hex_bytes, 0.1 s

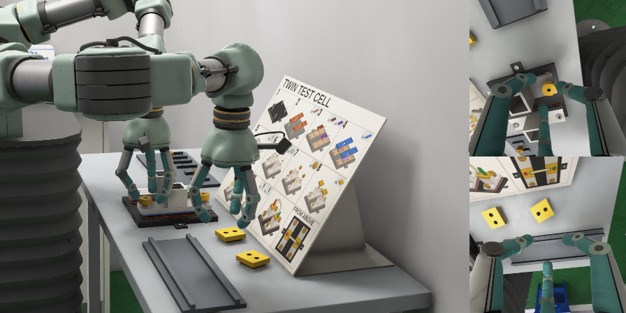R 6 436 1224, 0 100 1, -32 1 -95, 55, tips 0 -35 146, 31 17 147, -31 18 147. L -151 471 1439, 0 100 0, -84 0 -54, 48, tips 0 24 147, 34 -10 150, -27 -25 150. Base. Camera 535, 1 27 96, 100 -4 0

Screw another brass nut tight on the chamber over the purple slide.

7F68007FA8008008009C6800800800800800800800800800800800800800800800C1B8008008007E68037F78328387F0800800800
